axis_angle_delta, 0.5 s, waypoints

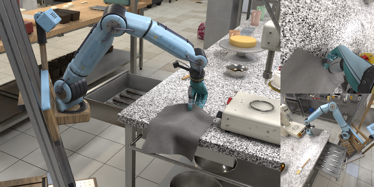R 757 -285 195, -32 -32 -89, 64 63 -45, 2, tips 15 39 124, 20 57 125, 4 55 124, -13 57 120, -28 53 109. Camera 170 -1552 889, 24 88 -42, 97 -26 2

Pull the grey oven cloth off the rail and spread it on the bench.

position: 3.1 3.1 -0.2; rotation: -0.67 0.68 0.30 1.4; gripper: 0.0; thumb: 0.2 1.7 -0.7; index: 0.1 -1.4 -0.5; middle: 0.0 -0.3 -0.1; ring: 0.0 0.1 0.0; little: 0.0 -0.1 0.0
